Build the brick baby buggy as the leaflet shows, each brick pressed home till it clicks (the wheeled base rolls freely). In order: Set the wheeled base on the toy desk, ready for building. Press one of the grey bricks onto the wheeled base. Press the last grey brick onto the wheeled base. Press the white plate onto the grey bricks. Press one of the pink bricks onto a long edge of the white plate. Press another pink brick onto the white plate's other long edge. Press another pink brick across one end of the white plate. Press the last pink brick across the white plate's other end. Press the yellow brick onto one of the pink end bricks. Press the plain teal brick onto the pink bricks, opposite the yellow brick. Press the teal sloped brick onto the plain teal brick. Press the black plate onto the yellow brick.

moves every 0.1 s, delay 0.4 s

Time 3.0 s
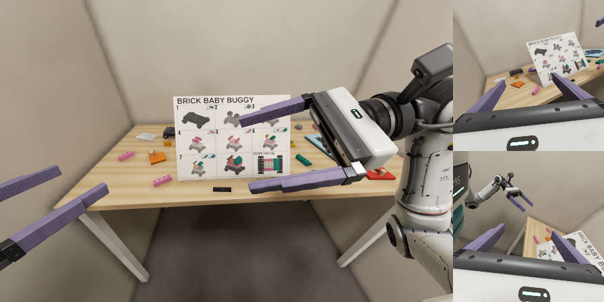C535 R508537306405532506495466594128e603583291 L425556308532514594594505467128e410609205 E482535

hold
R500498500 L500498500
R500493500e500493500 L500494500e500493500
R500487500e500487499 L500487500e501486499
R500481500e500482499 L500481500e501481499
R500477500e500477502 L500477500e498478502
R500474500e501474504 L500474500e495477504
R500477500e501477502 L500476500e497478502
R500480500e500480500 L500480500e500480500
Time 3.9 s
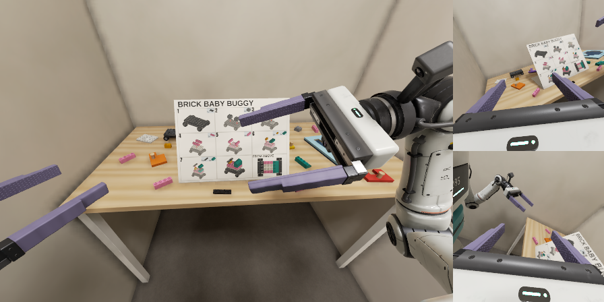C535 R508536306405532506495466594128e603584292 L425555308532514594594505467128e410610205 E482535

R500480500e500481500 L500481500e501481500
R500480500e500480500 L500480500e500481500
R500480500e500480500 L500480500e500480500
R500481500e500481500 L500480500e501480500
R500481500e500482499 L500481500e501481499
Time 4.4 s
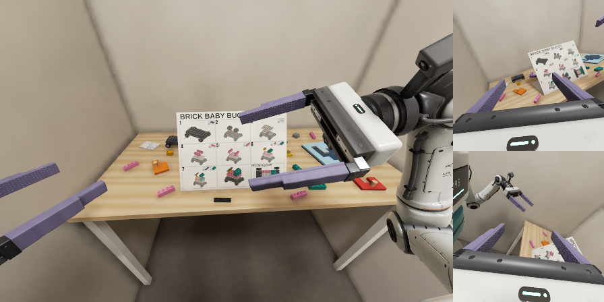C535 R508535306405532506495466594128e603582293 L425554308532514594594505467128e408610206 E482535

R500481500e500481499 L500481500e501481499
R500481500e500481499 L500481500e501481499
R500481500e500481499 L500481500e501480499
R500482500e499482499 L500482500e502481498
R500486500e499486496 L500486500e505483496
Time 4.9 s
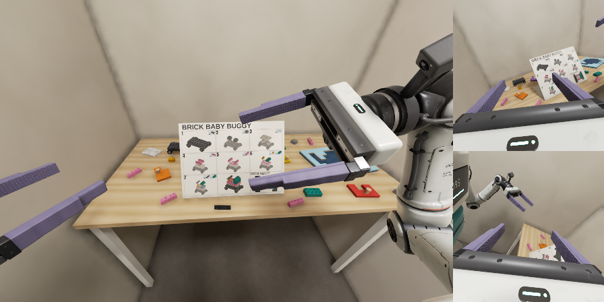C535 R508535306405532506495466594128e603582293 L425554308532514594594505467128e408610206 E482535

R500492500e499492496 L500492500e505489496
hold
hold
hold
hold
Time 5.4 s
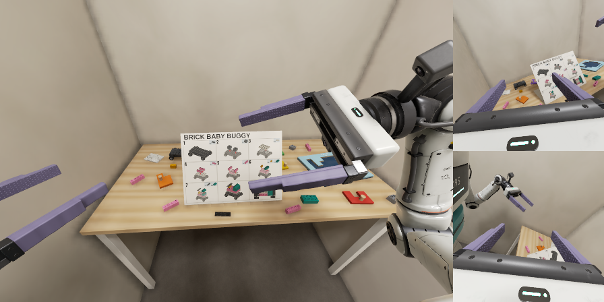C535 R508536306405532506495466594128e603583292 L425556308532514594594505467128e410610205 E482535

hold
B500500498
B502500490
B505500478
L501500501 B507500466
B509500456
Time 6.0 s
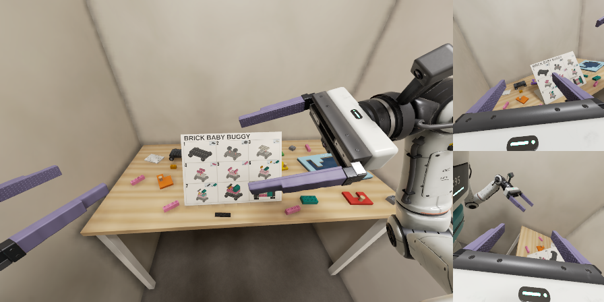C535 R508537306405532506495466594128e603583291 L425556308532514594594505467128e410610205 E482535

R501500500 B511499447
B512499439
L501500501 B513499432
B515499427
B516499424
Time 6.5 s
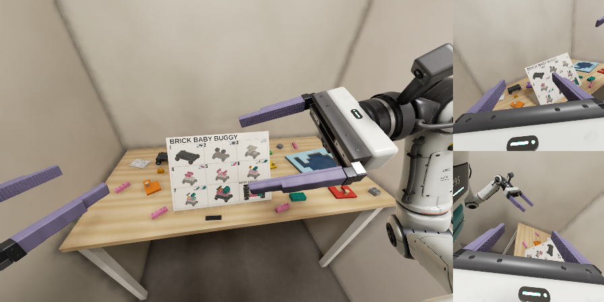C535 R508537306405532506495466594128e603583291 L425556308532514594594505467128e410610205 E482535

L500500501 B515499424
B515499426
R501499499 B514499429
B513499433
R500500500 B512499440
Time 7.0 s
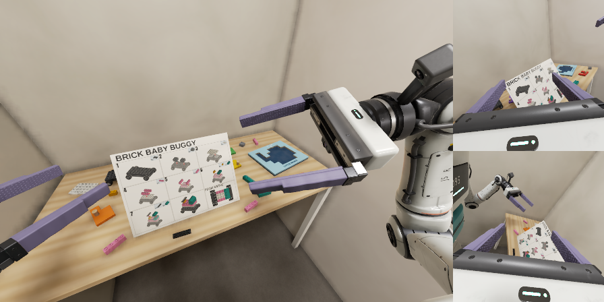C535 R508537306405532506495466594128e603583291 L425556308532514594594505467128e410610205 E482535

B510500449
R499500500 L499500499 B508500459
B506500469
B504500481
B503500493
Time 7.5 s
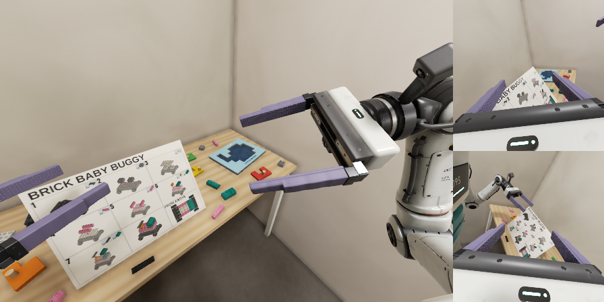C535 R508537306405532506495466594128e603583291 L425556309532514594594505467128e410610205 E482535

R499500499 L499500499 B509500500
B523500501
L499501502 B538500501
B549500501
B553500501
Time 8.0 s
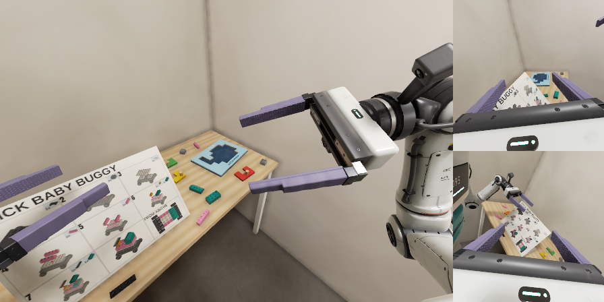C535 R508537306405532506495466594128e603583291 L425556308532514594594505467128e410610205 E482535

B550500501
B542500501
R500499499 B528500501
B512500500
hold
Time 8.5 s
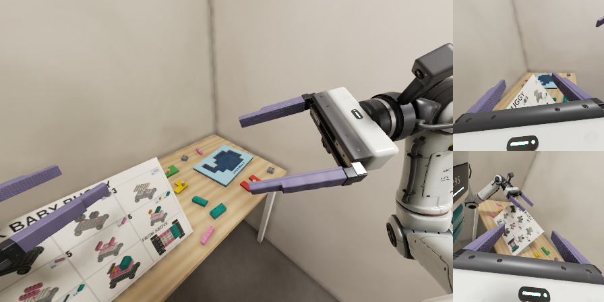C535 R508537306405532506495466594128e603583291 L425556308532514594594505467128e410609205 E482535

hold
hold
hold
hold
hold
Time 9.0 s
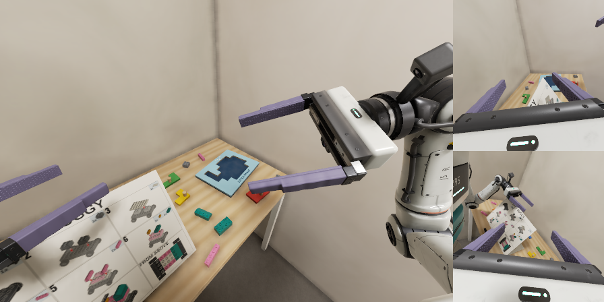C535 R508537306405532506495466594128e603583291 L425556308532514594594505467128e410609205 E482535

E506501
E525504
E555508
E588512
E617516
E636519
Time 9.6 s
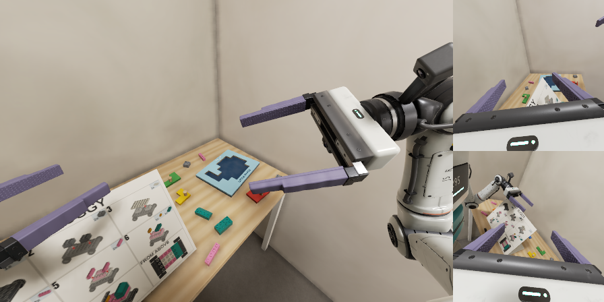C535 R509536306405532508496466594128e604583290 L426556309533514593594505466128e410609206 E483535

E642521
E637520
E619517
E591513
E555508
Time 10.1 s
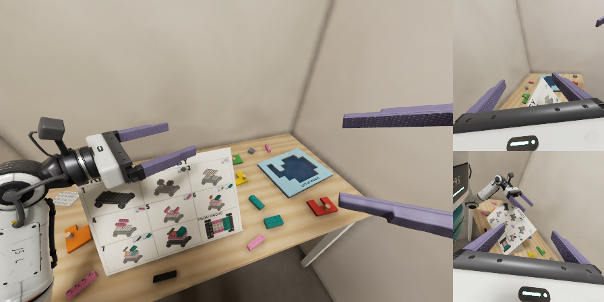C539 R548535291423532556546466582128e620581228 L478554337577514562562505422128e411608257 E514539

hold
hold
hold
hold
hold
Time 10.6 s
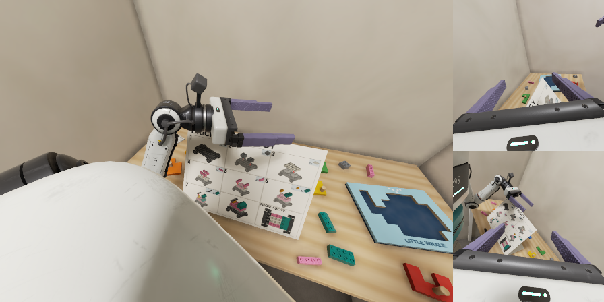C544 R572533259463532587582466547128e602580168 L536553334598514514513505401128e437606300 E545544

hold
L496500505501502504460
L490500512501503509460
L481501523501504514460
L474502532502505516460
L470503537502506517480
L468506538502506517500e484463531
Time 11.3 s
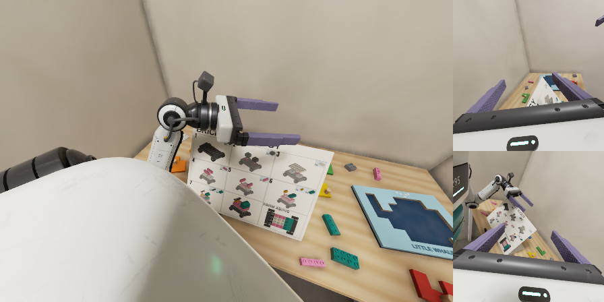C544 R572533258464532588582466545128e601580166 L538553335598516511510505401128e438605304 E546544

L466509539502505517500e485466525
L466512540502505516500e485466521
L467515539502505516500e486467517
L468518539502505516500e486466514
L468521538502504516500e480461511
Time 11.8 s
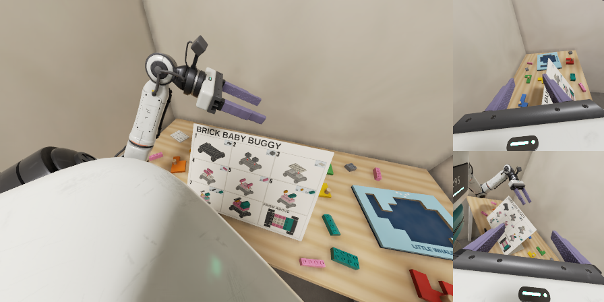C544 R572533258464532588582466545128e601580166 L523555352590544502498510400077e429587325 E546544

L468522538503504515500e483462509
L468524538503504515500e489465508
L469527537502504515500e497470509
L470529536502504514500
L471531535503504514500
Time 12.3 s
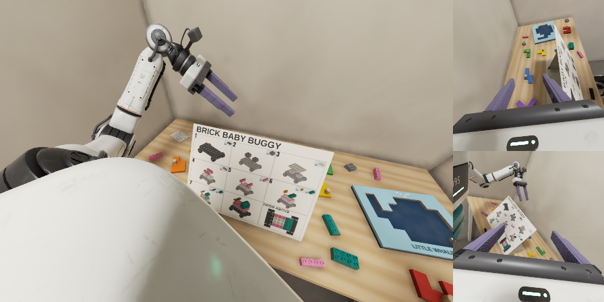C544 R572533258464532588582466545128e601580166 L505563373572569495484510402077e420567334 E546544

L472534533503504514500
L474536532502504514500
L477540529502504513500
L479542527502503513500
L481545524503503512500
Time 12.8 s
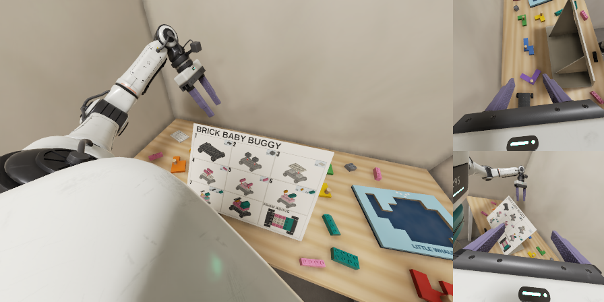C544 R572533258464532588582466545128e601580166 L488578393551586493473508404077e421554339 E546544

L485546521503503511500
L490546516502503510500
L495542511502503508500
L499534506502502505500
L500524503501501503500
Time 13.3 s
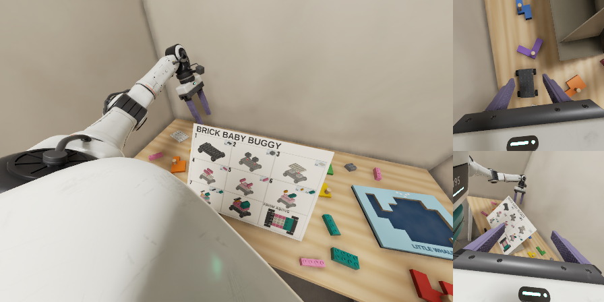C544 R572533258464532588582466545128e601580166 L474600408529595492464503407077e433553344 E546544

L501512501
hold
hold
L500500500
L500502500
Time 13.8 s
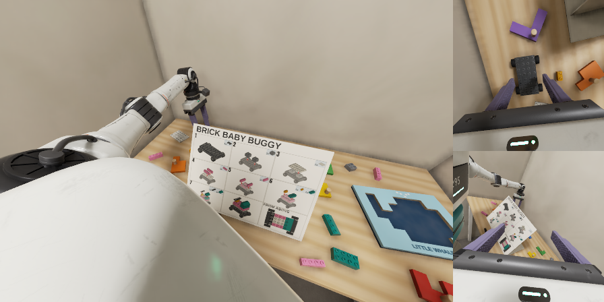C544 R572533258464532588582466545128e601579166 L470620413516598493460500408077e442556345 E546544

L502510501
L505519501
L505522501
L503520500
L501514500
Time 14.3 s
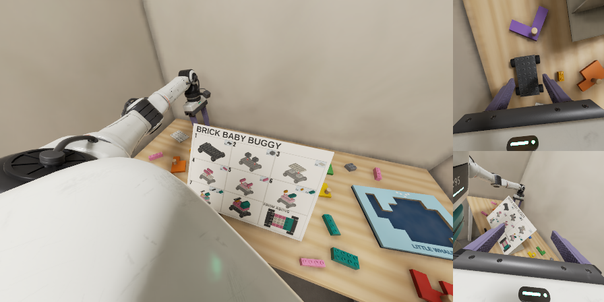C544 R572533258464532588582466546128e601580166 L471621413516598493460500408077e442557345 E546544

L501508500
L501504500
hold
hold
L499499500500500500460
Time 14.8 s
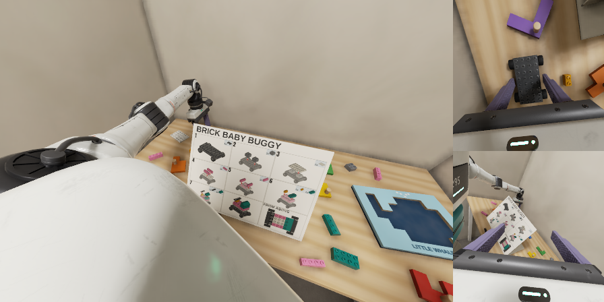C544 R572533258464532588582466546128e601580166 L473631414516598493460500408077e446559345 E546544

L499499500500500500460
L500500500500500500460
hold
L500500500500500500460
L500500500500500500490
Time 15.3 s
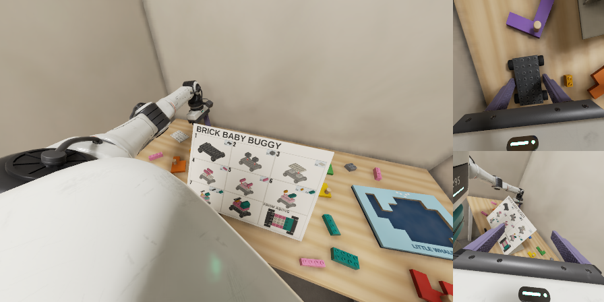C544 R572533258464532588582466546128e601580166 L473632414516598493460500408077e446560345 E546544

L500500500500500500490
L500500500500500500490
hold
hold
hold
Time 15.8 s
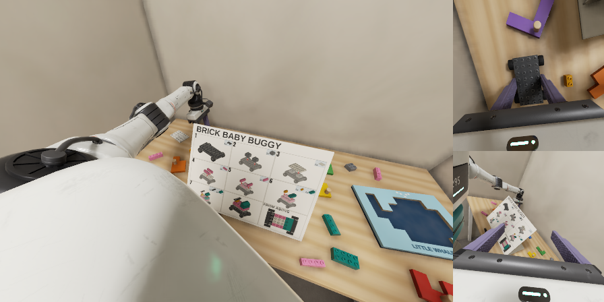C544 R572533258464532588582466546128e601580166 L473632414516598493460500408063e446560345 E546544

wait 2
L500490500
L500479500500499500500
L499467498500498500500
L498459496500496500500e484493499
L495454493500494500500e481493498
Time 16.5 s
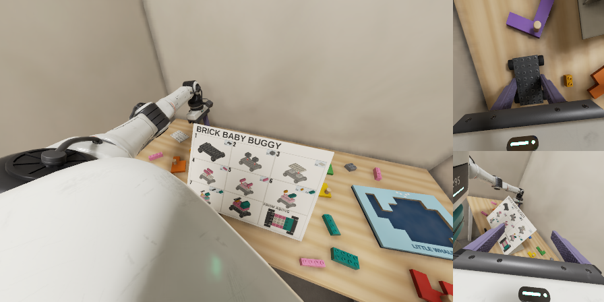C544 R572533258464532588582466546128e601580166 L473632414516598493460500408063e446560345 E546544

L491452489500493500500
L487453485500491500500
L484456480499489500500
L480461476499488499500
L476467473499486499500e455479483
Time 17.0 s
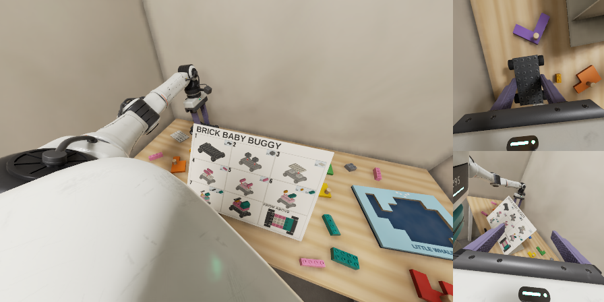C544 R572533258464532588582466546128e601580166 L471613412516599495466501406063e438556344 E546544

L475475471499486499500e451470477
L476482470499486499500e453454471
L476486470499486499500e456435465
L475490468499486499500
L472495466499484499500
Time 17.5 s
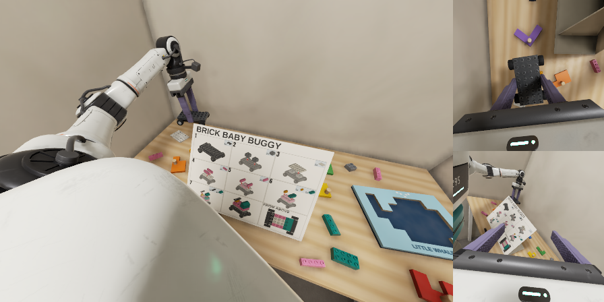C544 R572533258464532588582466546128e601580166 L462590401517599499487501401063e418549338 E546544

L469501464499483499500
L467506463499482499500
L467511463499482499500
L468516464500483500500
L470521466500484500500
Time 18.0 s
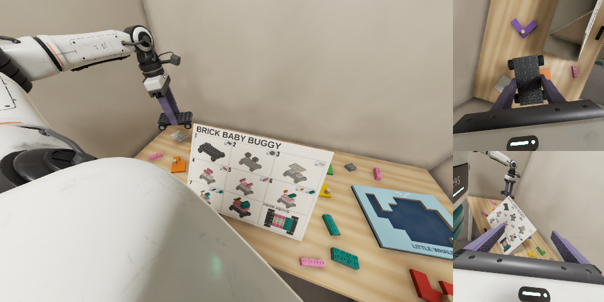C544 R572533258464532588582466546128e601580166 L448584383516599503514501401063e396517318 E546544

L471525467499484500500
L473529469499485500500
L475532472500486501500
L478536475500487501500e498499486
L481539478499488500500e499500496
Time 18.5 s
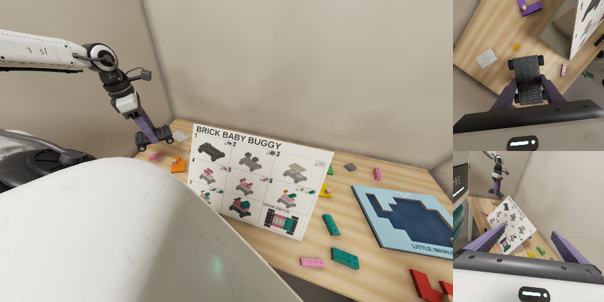C544 R572533258464532588582466546128e601580166 L430591363516598509546501411063e388503293 E546544

L485539483499490500500e502498508
L489537488500492500500
L493532493500494501500
L496526496500496501500
L498519498500498500500
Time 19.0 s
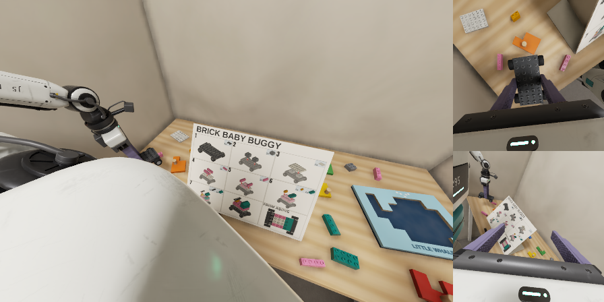C544 R572533258464532588582466546128e601580166 L417610348513598512568500427063e387501283 E546544

L499512499500499500500
L500505500
hold
hold
hold
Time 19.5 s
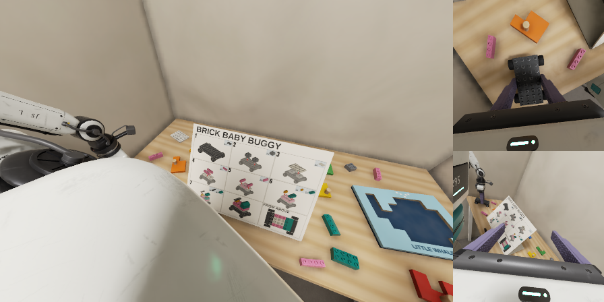C544 R572534258464532588582466546128e601580166 L414627344512598513575500434063e388503291 E546544

L500504500
L500509500
L500509500
L500505500
L500502500
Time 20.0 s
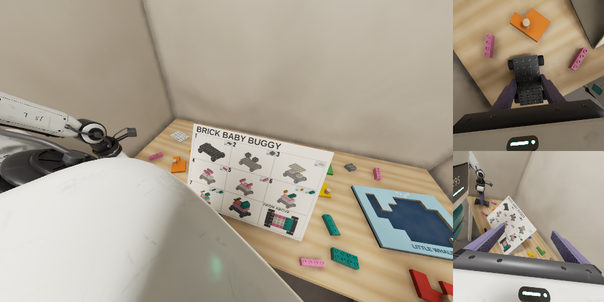C544 R572534258464532588582466546128e601580166 L414629344511598513575500434063e388503292 E546544

hold
hold
hold
R503495500500505501460 L500500500500500500510
R507490501499510503460 L500498500500500500509
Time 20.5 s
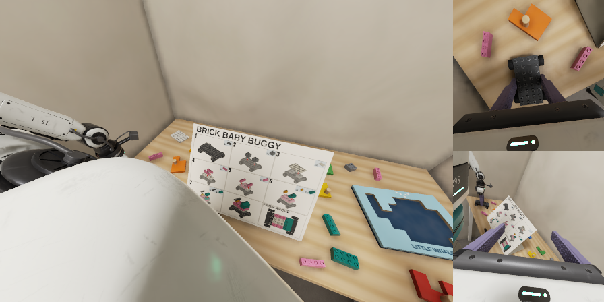C544 R572534258464532588582466546128e601580166 L414632344511598513575500434063e388505295 E546544

R511483501499514504460 L500488500
R516477500498516505500 L502476500
R519475499498517506500 L510466502502503497500
R520476500499518506460 L519459505504506494500e494496464
R520478500499518505460 L527457507504508493500
R521480499499517505460 L533458507504509493500
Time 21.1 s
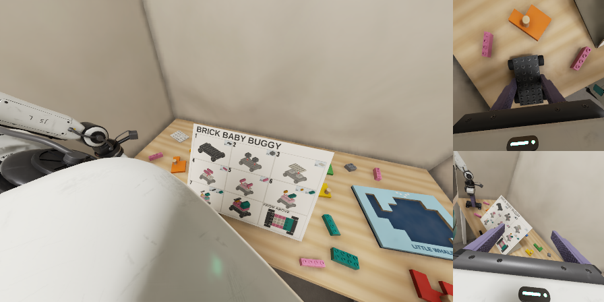C544 R575529258475532592589470534128e603574163 L414630344511598513575500434071e388504293 E546544

R522483499499517505460 L536459508505509493500
R522486499498518505460e506470499 L537459509505508492500
R522489498498518505500e506473507 L538460509505508492500
R522491498499518505500e506478512 L538461509505509492500
R523494498499518506500 L538460509504509492500
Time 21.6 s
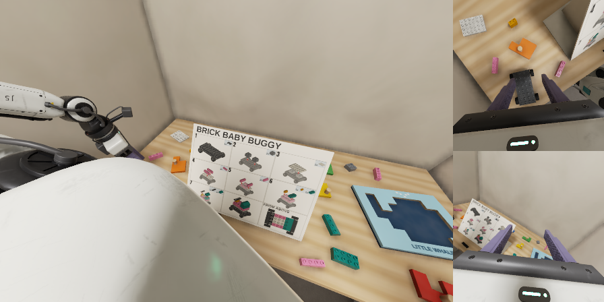C544 R586517258503534594598481504085e609553155 L425608347522596518567498426072e387500278 E546544

R523497498498517506500 L538460509504509492500
R523501498498517505500 L539461509505509492500
R523504497498518505500 L539461509506509491500
R523507496498518505500 L538461508505509491500
R522510496498518505500e501487503 L536462507505509492500
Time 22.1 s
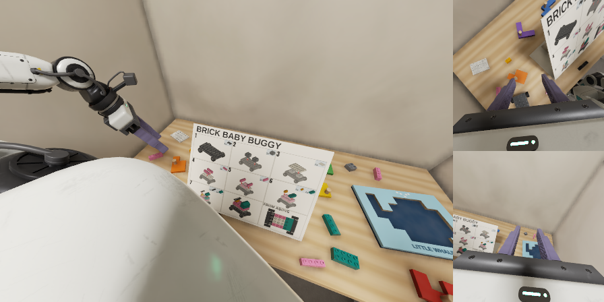C544 R599511257531539587595491470045e612539159 L446585352538590521554497416072e385503275 E546544

R523514496498518505500e499486495 L530469507505508492500
R524518495498518505500e499489498 L521479504504506493500
R524522495498517505500e499493499 L511489502502503496500
R524525495498517505500e499494499
R525530494498518505500e500497500
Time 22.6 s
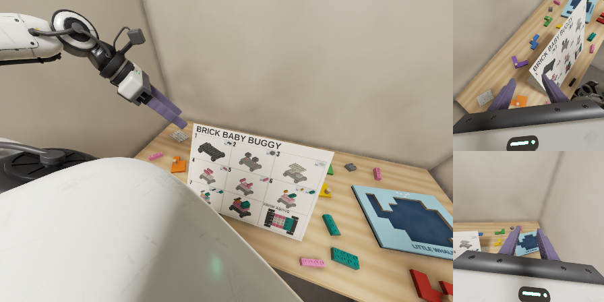C544 R611514255553547571580498441045e614532166 L467563356554581522538499408072e384507282 E546544

R524534495498518505500e502502504
R525538495498517505500
R526543495498517505500
R526547494498516505500
R524548495499515505500
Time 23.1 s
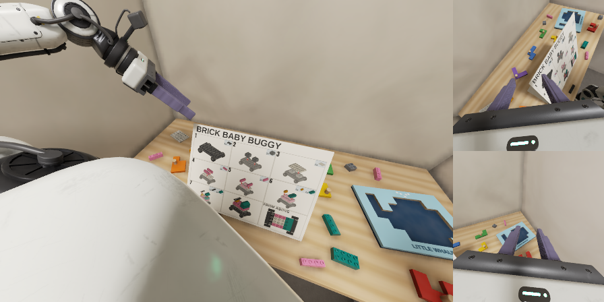C544 R625527252569555547556502417045e613528165 L473557357561577521533500406072e384510286 E546544

R523548495499514504500
R522549495499512503500
R522549495499511503500
R522549495499510503500
R521549496499509503500e499514502
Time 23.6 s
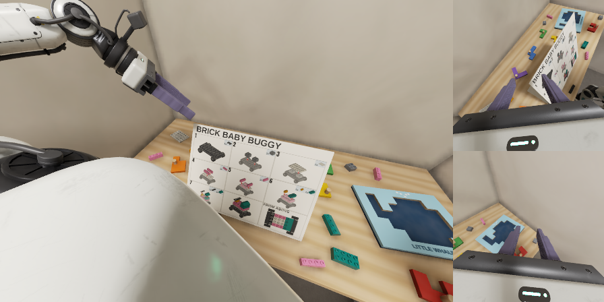C544 R639551249574563522526503404045e615535168 L472558357561577521533500406072e383510286 E546544

R520549496499508503500e499513503
R520548497499507502500e499514504
R520549497499506502500
R520548497500506502500
R520548496500505501500
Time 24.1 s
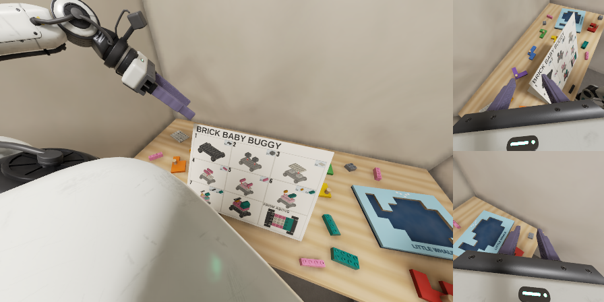C544 R652579247573568505505502400045e614545170 L472558357561577521533500406072e383510286 E546544

R519546497500504501500
R518542497500503501500
R514532499500502501500
R509522499
R504511500
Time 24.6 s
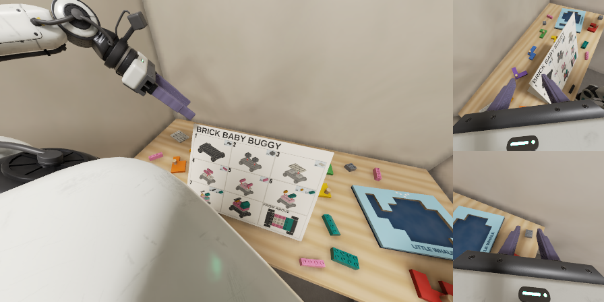C544 R663606245570571495492500400045e614554173 L472558357561577521533500406072e383510286 E546544

R501503500500500500500
hold
hold
R504510496
R507520493501500500500
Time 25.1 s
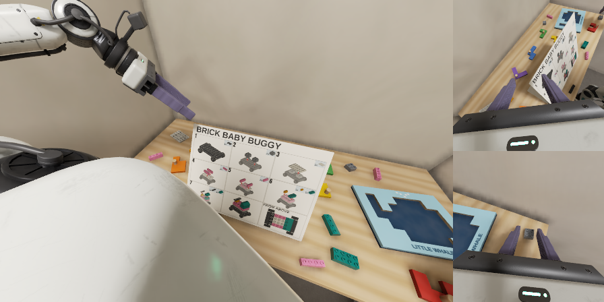C544 R670622244569572492489500401045e612559176 L472558357561577521533500406072e383510285 E546544

R508523494
R509520498e499505503
R506515500e500502505
R504508500
hold
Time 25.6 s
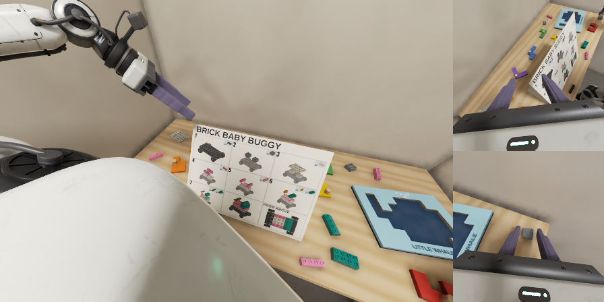C544 R672627242569572492488500401045e612561175 L472558357561577521533500406072e383510286 E546544

hold
R500500500500500500460
R500500500500500500460
R500500500500500500460
hold
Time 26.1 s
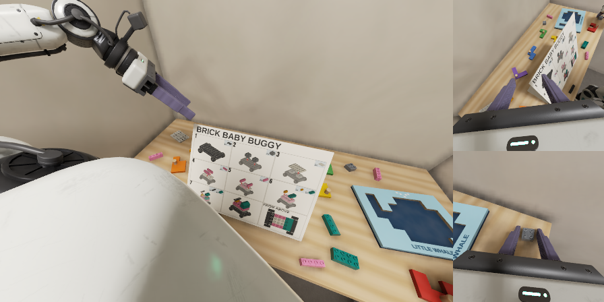C544 R674633241569572492488500401045e612562177 L472558357561577521533500406072e383510286 E546544

R500500500500500500469
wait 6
R499490500500499500500
R499478500500497500500
R498466498500493501500
R497458496499489501500
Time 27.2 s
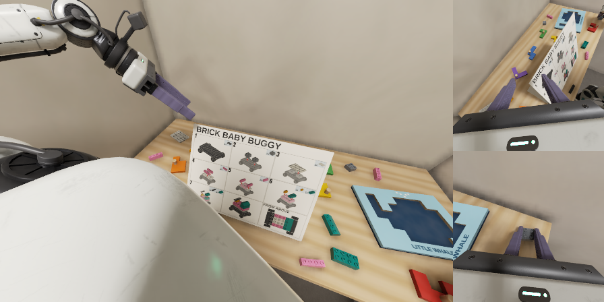C544 R674633241569572492488500401030e612562177 L472558357561577521533500406072e383510286 E546544

R495453495499487501500
R494451494500486501500
R494450493500485502500
R493450493499485502500
R493450493499485502500
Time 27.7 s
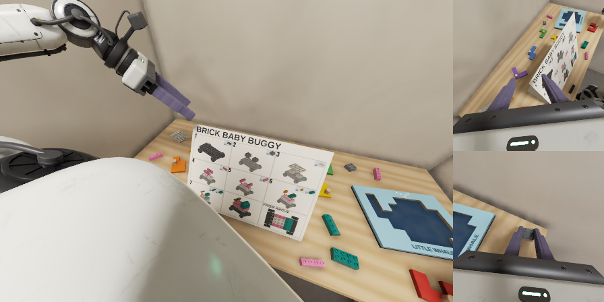C544 R673619240569572499499500400030e612556169 L472558357561577521533500406072e383510286 E546544

R493450493499485501500
R492450493499485501500
R492450493499484502500
R492451492500483502500
R492454493500484502500
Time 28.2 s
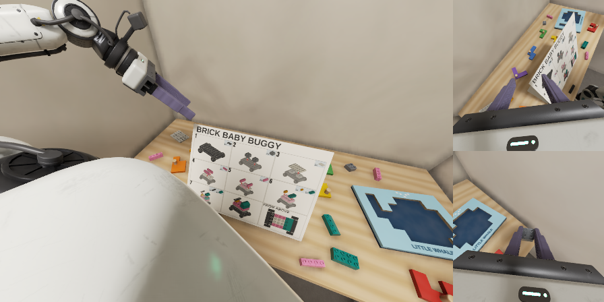C544 R669591237565574518527499404030e609544152 L472558357561577521533500406072e383510286 E546544

R494465495499486501500
R496478497499490501500 L500500501
R499490499500495500500
R500497500500498500500 L500500500
hold
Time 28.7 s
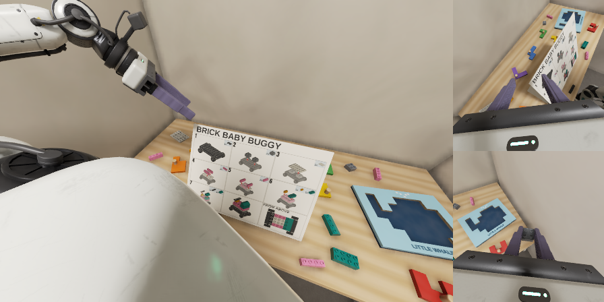C544 R665564233554576536555500416030e604537142 L472558357561577521533500406072e384510286 E546544

hold
L510497495501498500500
L521493490500494500500
L530491484500492500500
L537489480500492500500e511478503
